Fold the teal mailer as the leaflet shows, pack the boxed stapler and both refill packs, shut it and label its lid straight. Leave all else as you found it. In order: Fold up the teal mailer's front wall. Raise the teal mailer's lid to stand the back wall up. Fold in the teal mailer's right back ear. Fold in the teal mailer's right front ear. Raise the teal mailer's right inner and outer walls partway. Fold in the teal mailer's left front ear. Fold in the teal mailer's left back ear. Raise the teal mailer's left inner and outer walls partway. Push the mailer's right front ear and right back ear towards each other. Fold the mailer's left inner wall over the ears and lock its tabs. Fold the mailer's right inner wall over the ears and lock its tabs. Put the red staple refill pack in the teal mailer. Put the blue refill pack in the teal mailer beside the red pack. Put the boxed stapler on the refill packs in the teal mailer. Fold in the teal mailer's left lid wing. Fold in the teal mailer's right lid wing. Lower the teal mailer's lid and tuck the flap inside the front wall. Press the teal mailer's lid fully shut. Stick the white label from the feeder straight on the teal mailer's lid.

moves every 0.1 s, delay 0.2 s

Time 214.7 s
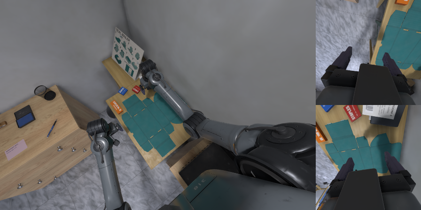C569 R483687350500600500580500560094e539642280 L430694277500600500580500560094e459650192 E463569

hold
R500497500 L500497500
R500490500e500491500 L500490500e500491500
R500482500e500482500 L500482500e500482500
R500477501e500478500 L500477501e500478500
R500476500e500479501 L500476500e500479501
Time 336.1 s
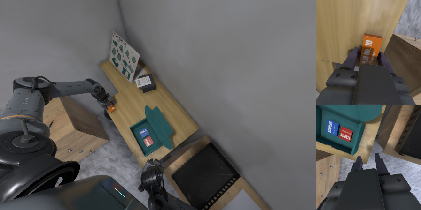C568 R492701241506597522589505455040e561646182 L402736343500600500422500437062e380605305 E535568

L500500500500500500497
hold
L500500500500500500497
hold
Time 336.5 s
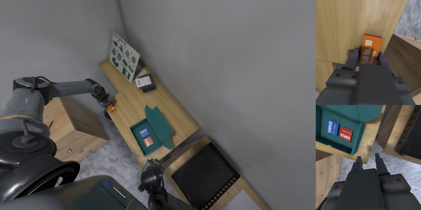C568 R492701241506597522589505455040e561646182 L402736343500600500422500437056e380605305 E535568

L500500500500500500497
hold
L500500500500500500497
hold
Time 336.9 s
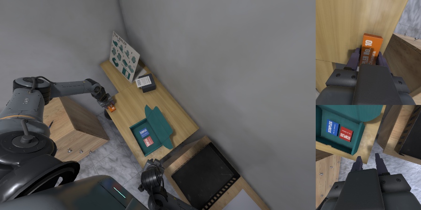C568 R492701241506597522589505455040e561646182 L402736343500600500422500437050e380605305 E535568

L500500500500500500497
hold
L500500500500500500497
hold
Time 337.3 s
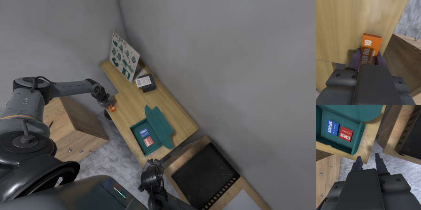C568 R492701241506597522589505455040e561646182 L402736343500600500422500437044e380605305 E535568

L500500500500500500497
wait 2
L503484498
L508469496
L519464491500501500500
L532467483500502500500
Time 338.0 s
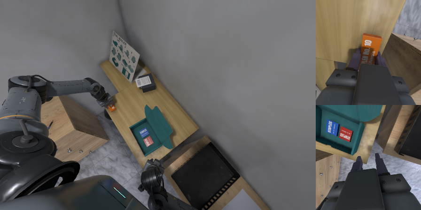C568 R492701241506597522589505455040e561646182 L403731343500600501422500437043e379603305 E535568

L544476477500503500500
L550484474499504500500
L554487472499505500500
L554488472500505500500
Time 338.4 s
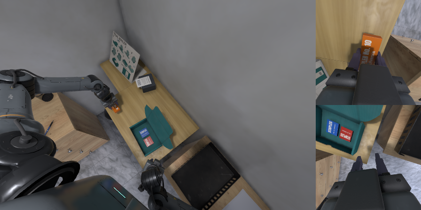C568 R492701241506597522589505455040e561646182 L415719336500600501420501440043e374595305 E535568

L553488472500504500500
L551489471500504500500e522515509
L547491468500504500500
L542494464
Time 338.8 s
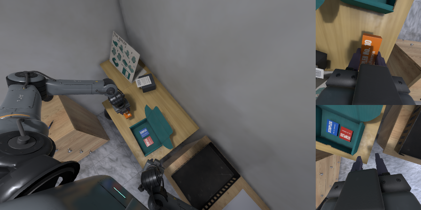C568 R492701241506597522589505455040e561646182 L439713324500600501416500445043e380601308 E535568

L536498460499501500500
L531501458
L529502457
L529502457
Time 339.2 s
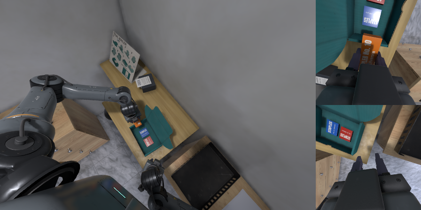C568 R492701241506597522589505455040e561646182 L460711306500600501414500449043e391609310 E535568

L530502457
L527507460
L518521474
L508533489e510513492
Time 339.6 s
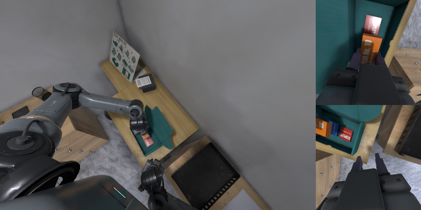C568 R492701241506597522589505455040e561646182 L473712286500600501414500449043e403620308 E535568

L501536499e504508494
L499532502
L498525502
L499517501
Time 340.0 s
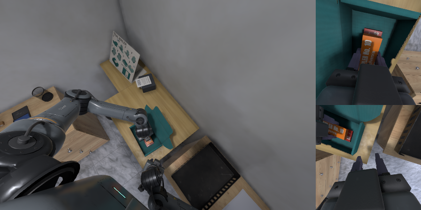C568 R492701241506597522589505455040e561646182 L476726282500600500414500449043e409626304 E535568

L500508501
hold
hold
L500501500500500500513
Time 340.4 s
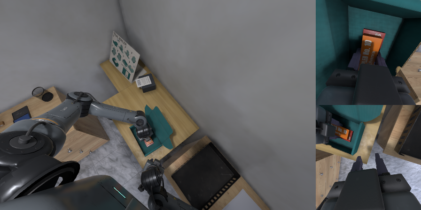C568 R492701241506597522589505455040e561646182 L476732282500600500414500449043e410628302 E535568

hold
hold
hold
hold
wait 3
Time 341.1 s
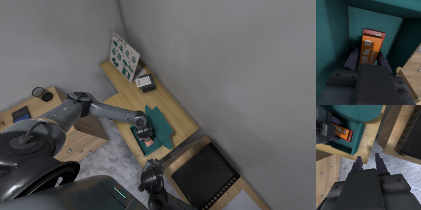C568 R492701241506597522589505455040e561646182 L476732282500600500414500449056e410628302 E535568

L499482500
L498463500
L496455503
L493457505
Re501501493 L495473504
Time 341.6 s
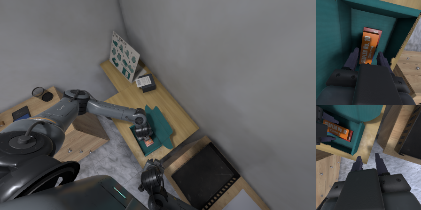C568 R492701241506597522589505455040e561646182 L475722282500600500414500449056e408626304 E535568

Re502501488 L498491502500500500500
Re502500487
hold
Re499500488
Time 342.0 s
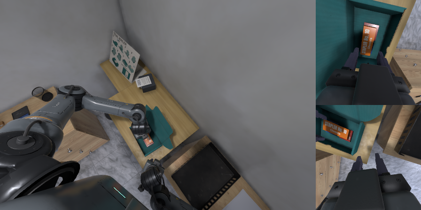C568 R492701241506597522589505455040e561646179 L473712283500600500414501449056e405622306 E535568

hold
Re497501489
hold
Re495502491
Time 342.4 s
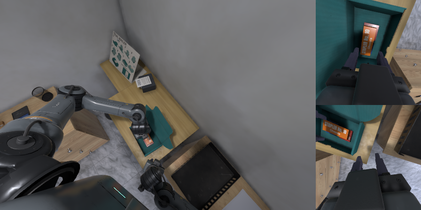C568 R492701241506597522589505455040e561646175 L473712283500600500414500449056e405622306 E535568

hold
Re492503493
hold
Re490503495
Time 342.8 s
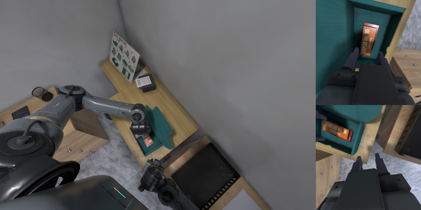C568 R492701241506597522589505455040e560646172 L473712283500600500414500449056e405622306 E535568

Re488504496
Re488504497
Re487504498
Re486504500
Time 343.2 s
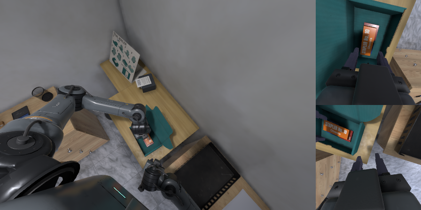C568 R492701241506597522589505455040e556648170 L473712283500600500414500449056e405622306 E535568

Re485504500
Re484504501
R501497501500499501500e485503499 L498499503
R508483508503493508500e492501486 L488497517
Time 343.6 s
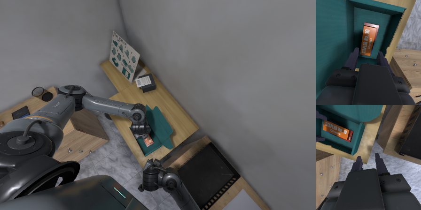C568 R492701241506597522589505455040e550649170 L473712283500600500414500449056e405622306 E535568

R516469515507486515500e489500474 L478494533
R521463517509484517500e489500479 L475494539
R520464516510485516500e525494498 L473495539
R521466518512485515500e563483501 L473496540
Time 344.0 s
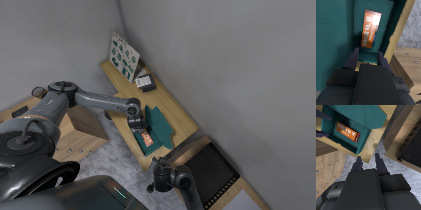C568 R497691245487595529592522469040e545650164 L467710293500600501414500449056e400618308 E535568

R524468521515484515500e571473493 L475496541
R522479527520483513500e553472480 L474496540500499500500
R521495533525484509500e526481474 L473496540500497500488
R521507537529485506500 L482495535498487499500
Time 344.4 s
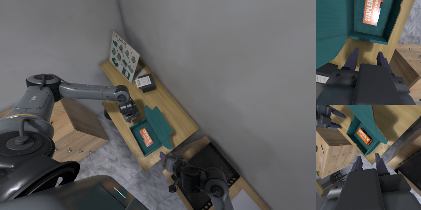C568 R507677253458581541589546498040e564643162 L455709311500600500414500449056e389607310 E535568

R522512539531487504497 L495494527497475498476
R518514536527491502500 L506493520496468499500
R507515531519495500494 L510494513495466499480
R494516526511497500500 L512494510495467499500
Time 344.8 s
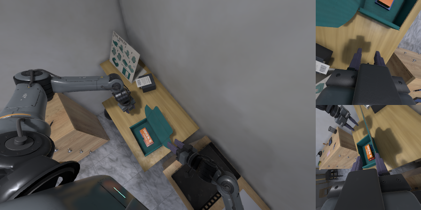C568 R516680269441556559581546537040e570638154 L450706325502600497431500428033e384602310 E535568

R485516522504499500496 L511494510494467500489
R482515520 L513494510494467501500e511503505
R481515520500501499470 L514494509494467501493
R487511513 L518494509493467502500
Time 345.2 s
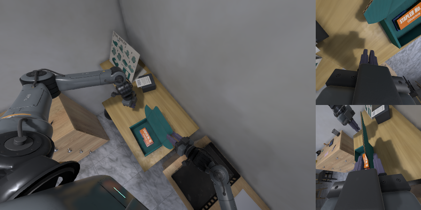C568 R512686280438547563579540547030e566642161 L455703330506599491476492403007e388604311 E535568

R495504505 L523495508493467504500
R501501500 L535495507493467506500e535507512
L543496504492468507500e546501517
R494499495503500494500 L533496504495478505500e536498513
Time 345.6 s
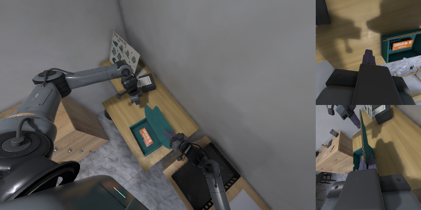C568 R508690285439547564579540546007e561645167 L464701334508598484526483405000e396607314 E535568

R486496491508500486500 L513498502498491503500e515498506
R478495487511500481500
R478496486511499480500
R485498490508500486500
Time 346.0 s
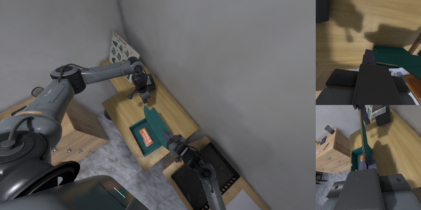C568 R504688282446550568584524549007e560645163 L475700335506598480552480417000e410607319 E535568

hold
R499501499
hold
hold
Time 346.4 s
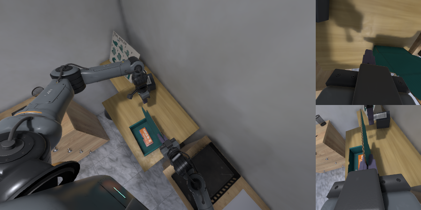C568 R499687279454551572586506551007e556646156 L475699335506598480551480417000e410607319 E535568

hold
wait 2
L508500485e503499501
L513501472499500501500e505494504
L501500475e496491504
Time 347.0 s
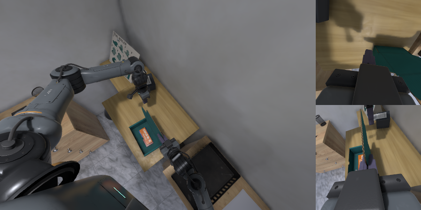C568 R499687279454551572586506551007e556646156 L475699334506598480552480417000e410607319 E535568

L484499486e482492499
L475498489501500499500e472493495
L476499486501500497500
L479499483502500496500
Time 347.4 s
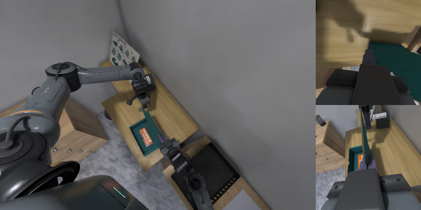C568 R499687279454551572586506551007e556646156 L473699325506598480551480417000e407604319 E535568

L482499480503500495500
L488499476504500493500
L493499474505500491500
L501500473506501490500
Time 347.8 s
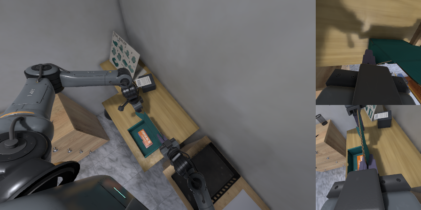C568 R498687279452551571585506552007e556646157 L465699317513598484550480416000e393601315 E535568

L508500474506500490500
L515500477505500490500
L521501481505500492500
L526501484504501494500
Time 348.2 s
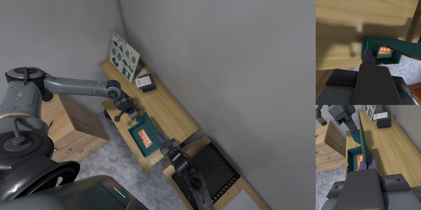C568 R498687279453551572585506552007e556646157 L466698306527596493548480414000e382598310 E535568

L527501488502501495500
L525501495501500496500
L520501500501500497500
L512501501
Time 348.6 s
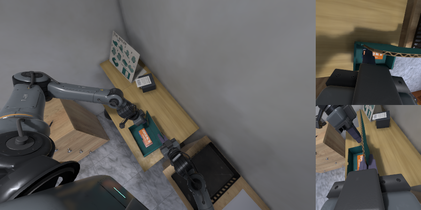C568 R499687279454551572586506551007e556646156 L477699301534594497546481413000e383602309 E535568

L505500501
hold
hold
hold
hold
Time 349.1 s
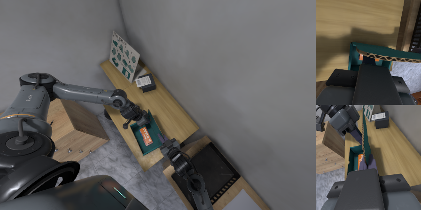C568 R499687279455551573587506550007e555646156 L481699300536593498545480413000e386605309 E535568

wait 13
L487485503499504503500
L472470504497508506510
L470463507497513505508
L476462509499518501517
L482466512500525498500
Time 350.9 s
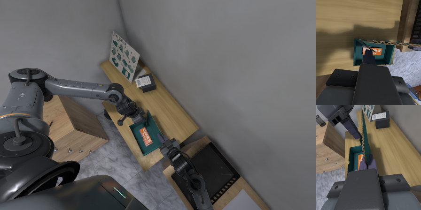C568 R499687279454551573586506550007e555646156 L475692301532595494541480411000e383599310 E535568

L485470513500530496527
L490474514500531495500
L494478513500532494519
L503484511500532494500
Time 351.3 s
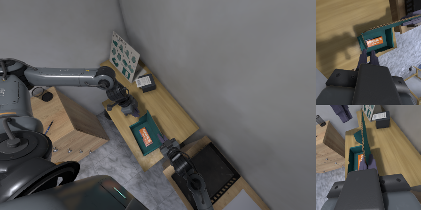C568 R499687279454551573586506550007e555646156 L466676307529594481500480402020e377588310 E535568

L511492509500531494504
L520499507500531494500
L525503506499531494503e539511520
L528505505498530493500e543501522
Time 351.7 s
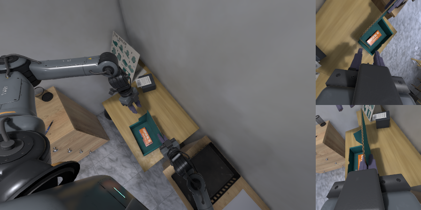C568 R499687279454551573586506550007e555646156 L468670312525591467453482414036e381588313 E535568

L527506505498529492500e543495521
L523511501499524493500e538496516
L518517496499517495495e530500510
L511523490499509497500e519506504
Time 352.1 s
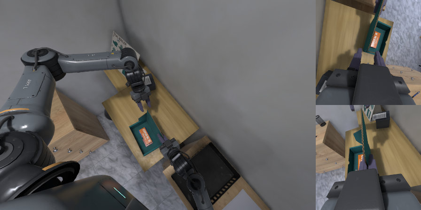C568 R499687279454551573586506550007e555646156 L480673314518587455418488444039e399590323 E535568

L507526486500503499491
L505527484
L504525486500499500465
L502515491
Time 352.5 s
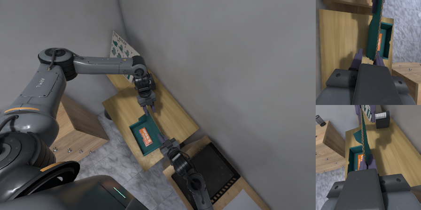C568 R499687279454551573586506550007e555646156 L485683309515586452411490455030e409592325 E535568

L501505497
hold
hold
hold
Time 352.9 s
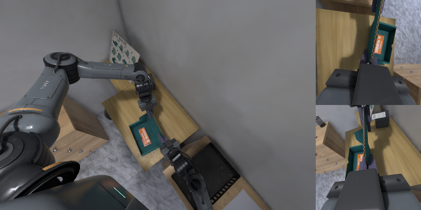C568 R499687279454551573587507549007e555646156 L486688306516586452412491454007e410596324 E535568

hold
hold
R498499500500498498523
hold
R498499500501498499500
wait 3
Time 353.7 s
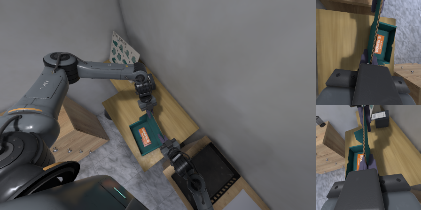C568 R499687279455551573587507549007e555646156 L486688306516586452411491454006e410595324 E535568

hold
hold
R506493491499501501500
R517482476498504502500
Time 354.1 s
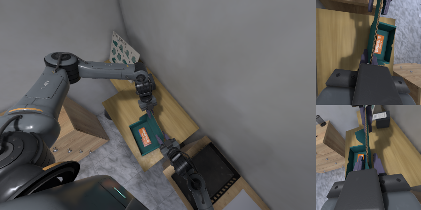C568 R499687279454551572586506551030e556646156 L486688306515586452412490454006e411596324 E535568

R525481467493509506497
R525489467484514511500
R522496472478518514500
R521501476476521514500
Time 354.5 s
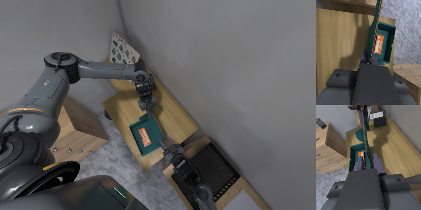C568 R505681270457553573589513544030e560641147 L486688306515586452412490454006e411596324 E535568

R520503478476522513494
R520504477477523512500
R518507480477525512495
R514512486478526513500
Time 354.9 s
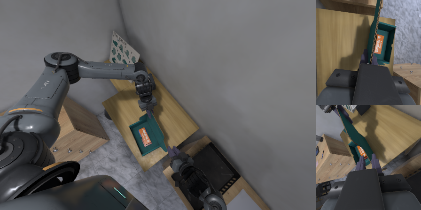C568 R515681259465569564591541506021e563637141 L486688306515586452412490454006e411596324 E535568

R509518495479526514493
R502527503479527515500
R498532508479528515492
R497533509479528515500
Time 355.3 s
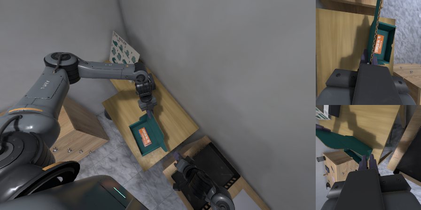C568 R521686252472582550574552458008e563638143 L486688306515586452412490454006e411596324 E535568

R498525507484522511500
R498511503492510505500
hold
hold
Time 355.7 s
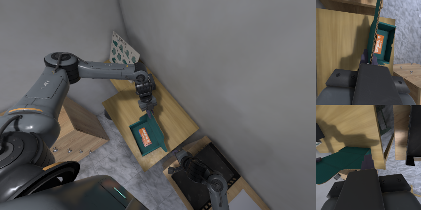C568 R520699256471588537539546420000e554646155 L486688306515586452412490454006e411596324 E535568

hold
hold
R500501500
hold
hold
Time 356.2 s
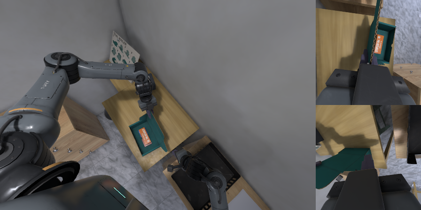C568 R520700256471589536537545419000e554646156 L486688306515586452412490454006e411596324 E535568

hold
R490501513498500503500
R481502524497500506500
R478500515498500505500
R479498494
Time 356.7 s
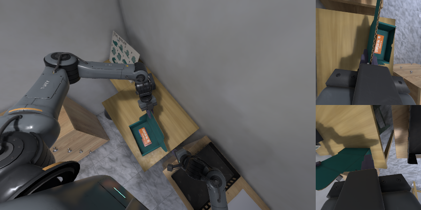C568 R520700256470589535537545418000e553647160 L486688306515586452412490454006e411595324 E535568

R479496484
R478495487501500498500
R475496492502500496500
R473496496503500495500
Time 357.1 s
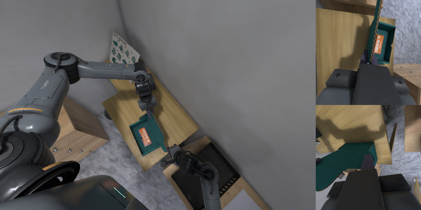C568 R509699259465588533534545417000e548649162 L486688306515586452412490454006e411595324 E535568

R473495502505499493500 L501501501501498499500
R474496507505499491500e518496507
R477497513505500490500 L502500502
R481499518506500490500
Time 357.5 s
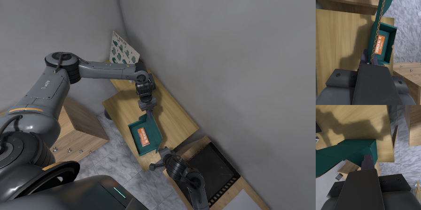C568 R498697258473589537538545419000e546649158 L485688305514586451411490456007e411595324 E535568

R488501523505499491500
R496502526505499492500
R501503528504500494500
R506503527503500495500
